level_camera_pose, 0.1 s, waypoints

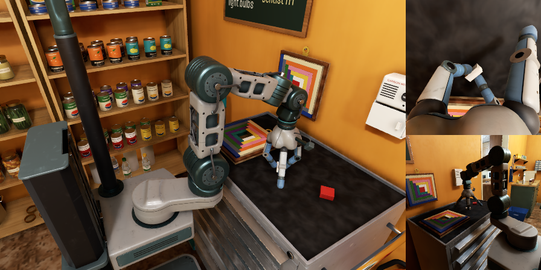R 261 573 699, 1 100 0, -97 1 24, 15, tips 0 -17 157, 116 0 145, 0 17 157, -115 0 145. Base. Camera 1567, -1 54 84, 100 2 0
R565643425501600500403501524015t500500500i500500500m500500500r500500500 B500500500

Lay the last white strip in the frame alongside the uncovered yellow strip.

R563636432498600501417498555000t500502499i502500498m500497498
